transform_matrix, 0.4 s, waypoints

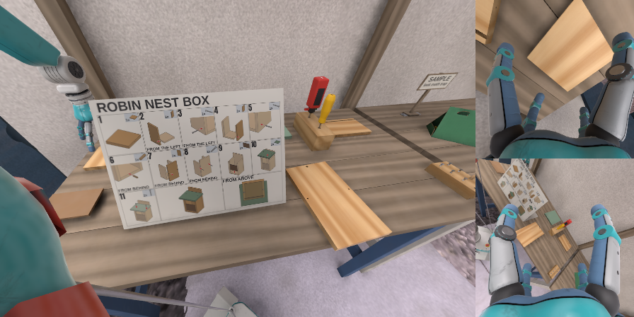R 398 -326 1435, 27 85 -46, 94 -34 -6, 126, tips 0 -73 123, 72 0 123, 0 72 123, -72 0 123. L 265 716 919, 0 0 -100, -71 -70 0, 114, tips 0 92 111, 78 0 121, 0 -35 127, -78 0 121. Base. Head 35 42. Camera 144 48 1244, 61 43 -67, 57 -82 0
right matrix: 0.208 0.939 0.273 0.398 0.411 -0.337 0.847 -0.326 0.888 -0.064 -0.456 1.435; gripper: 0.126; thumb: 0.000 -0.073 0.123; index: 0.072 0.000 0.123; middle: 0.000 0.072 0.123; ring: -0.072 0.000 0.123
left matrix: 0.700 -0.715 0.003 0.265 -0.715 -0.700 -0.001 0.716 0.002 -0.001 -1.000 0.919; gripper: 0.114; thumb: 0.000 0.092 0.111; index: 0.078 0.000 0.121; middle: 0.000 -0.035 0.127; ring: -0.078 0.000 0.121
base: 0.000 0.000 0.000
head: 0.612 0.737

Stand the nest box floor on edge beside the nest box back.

left matrix: 0.700 -0.715 0.002 0.265 -0.715 -0.700 -0.001 0.716 0.002 -0.001 -1.000 0.919; gripper: 0.077; thumb: 0.000 0.093 0.110; middle: 0.000 0.004 0.110
base: 0.000 0.000 0.001
head: 0.610 0.737
